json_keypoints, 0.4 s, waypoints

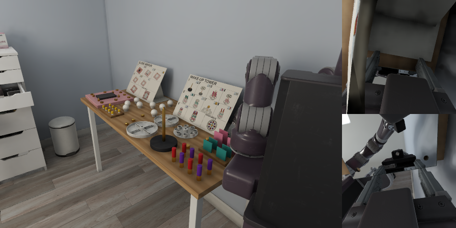R 442 157 19, 2 8 -100, 96 -27 0, 80. L 506 375 29, 12 40 -91, 96 -28 1, 80. Base. Camera -620 56 600, 76 52 -40, 57 -82 1
{"right": {"points": [439.1, 146.4, 138.9, 393.6, 170.3, 19.5, 489.7, 142.9, 19.2]}, "left": {"points": [491.3, 326.7, 138.3, 553.8, 360.9, 29.6, 457.6, 388.5, 29.0]}, "base": [0.0, 0.0, 0.000]}

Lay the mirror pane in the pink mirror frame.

{"right": {"points": [426.4, 123.2, 140.7, 381.9, 148.4, 21.2, 478.1, 120.9, 21.4]}, "left": {"points": [484.6, 322.8, 142.4, 538.4, 331.1, 24.3, 442.1, 357.9, 24.7]}, "base": [-0.2, 0.0, 0.000]}
